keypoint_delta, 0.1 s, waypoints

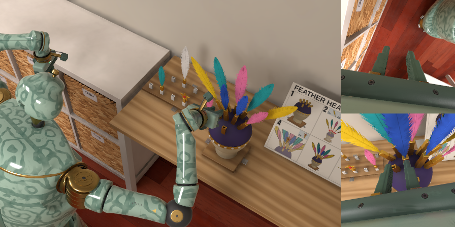R 164 1251 983, 55 54 64, 81 -16 -56, 23. L -497 1381 1258, 0 100 0, -30 0 -95, 34. Base. Camera 1546, 0 79 61, 100 0 0

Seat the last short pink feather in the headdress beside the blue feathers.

R458505521499499500499499500 L499500501502500500503500500 B500500500
